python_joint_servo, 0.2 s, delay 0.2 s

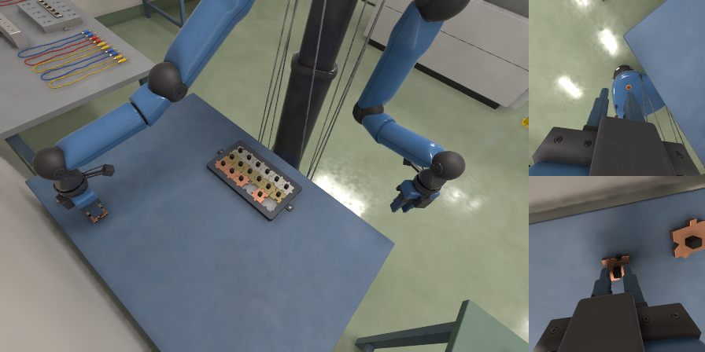R joints 35 43 38 0 -81 -6, 557 -544 34, -1 0 -100, -49 -87 0, 23. L joints 31 -9 122 0 -113 -17, 327 364 88, 0 0 -100, 24 -97 0, 28. Torso joints 762. Base. Camera 834 -70 791, -58 -2 -81, -20 97 12
right.servo_j([0.603, 0.745, 0.668, 0.000, -1.421, -0.096])
right.gripper.move(0.023)
left.servo_j([0.540, -0.153, 2.125, -0.001, -1.971, -0.300])
left.gripper.move(0.028)
torso.move(0.762)
base.move(0.000, 0.000, 0.000)

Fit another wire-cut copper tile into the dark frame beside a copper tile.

right.servo_j([0.603, 0.756, 0.628, 0.000, -1.389, -0.096])
